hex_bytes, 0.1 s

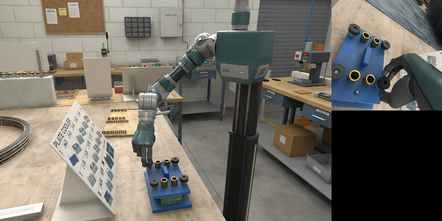R -66 456 768, -1 100 -1, -9 -1 -100, 28, tips 13 27 124, 24 72 125, 6 70 125, -9 41 58, -22 39 53. Base. Camera 545, 0 32 95, 100 0 0

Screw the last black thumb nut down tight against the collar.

7FC805801804803593AF880E7FC8008008008008008008007FA7FF82780580081F800800800
